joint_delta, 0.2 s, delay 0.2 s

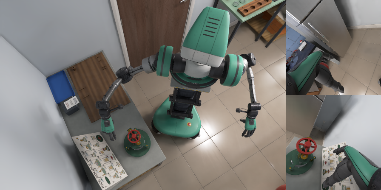R joints 17 57 13 96 70 -86 -20, 465 -459 366, 1 -1 -100, 94 35 0, 96, tips 15 -12 123, 24 104 125, 6 106 125, -10 40 66, -22 39 59. L joints -57 26 36 126 44 -46 0, 226 441 121, -1 -1 -100, -98 -18 1, 96, tips 15 12 123, 21 -101 126, 4 -106 126, -13 -107 122, -28 -104 102. Torso joints 439. Base. Camera 689 -150 1609, -37 -12 -92, -20 98 -5

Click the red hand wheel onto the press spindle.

R500500498503498501503500t500500500i500501500m500499501r500500500l500500500 Lt500500500i500496499m500500500l500500500 B500500500
